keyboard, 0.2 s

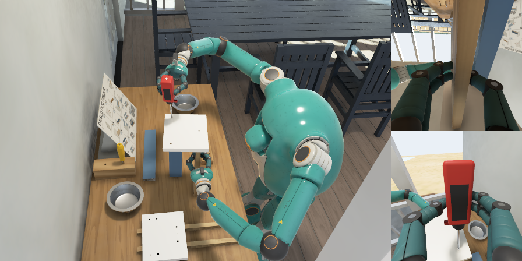R -74 768 1038, -22 17 -96, -98 0 22, 35, tips 0 -24 144, 12 29 148, -12 28 147. L 48 1048 967, -12 -1 99, -99 0 -12, 11, tips 0 16 146, 12 -13 145, -12 -13 146. Base. Camera 1283, 2 68 73, 100 -4 0

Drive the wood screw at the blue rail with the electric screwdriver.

R> x15 L> x11
